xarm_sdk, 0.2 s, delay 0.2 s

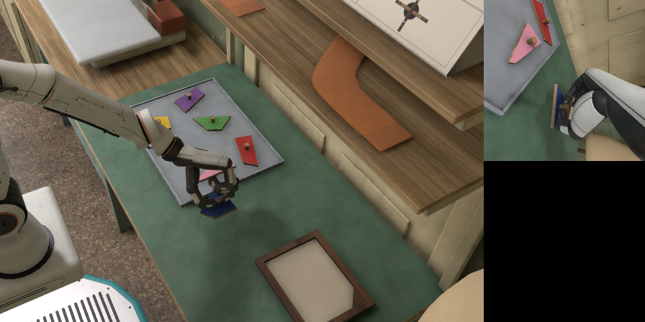R 560 -135 872, -1 -59 -80, 100 -3 0, 2, tips 24 47 155, 26 80 157, 9 62 101, -14 57 90, -30 56 81. Camera 197 -929 1980, 32 60 -73, 88 -47 0
arm.set_servo_cartesian([560.4, -134.6, 872.1, 179.7, 36.4, 88.3])
arm.set_gripper_position(16)
arm.move_thumb(24.1, 47.3, 154.6)
arm.move_index(25.7, 80.4, 157.2)
arm.move_middle(8.9, 61.8, 101.3)
arm.move_ring(-13.6, 57.1, 90.4)
arm.move_little(-29.9, 56.3, 81.5)

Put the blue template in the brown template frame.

arm.set_servo_cartesian([575.5, -200.1, 877.9, 179.3, 39.7, 97.9])
arm.set_gripper_position(5)
arm.move_thumb(24.2, 48.2, 154.2)
arm.move_index(25.5, 79.3, 156.6)
arm.move_middle(8.8, 61.7, 101.5)
arm.move_ring(-13.7, 57.1, 90.9)
arm.move_little(-29.5, 56.4, 81.3)
